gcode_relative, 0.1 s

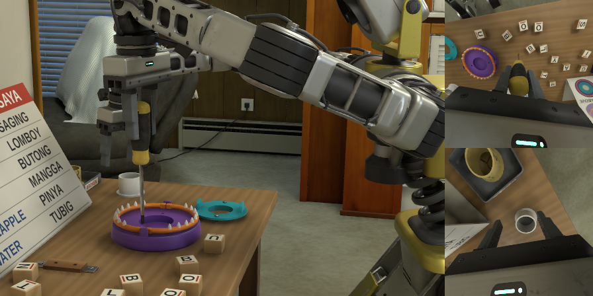R 585 -300 81, 11 0 -99, -61 -79 -6, 72. L 483 183 260, -3 2 -100, 56 83 0, 31. Base. Camera 366 1322 522, -1 -97 -25, -100 1 1

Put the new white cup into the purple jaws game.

T1 G91 G1 X-7.2 Y2.2 Z0.1 A0.2 B1.4 C-2.2 S72.3
T2 G91 G1 X0.0 Y0.0 Z0.0 A0.0 B0.0 C0.0 S21.7
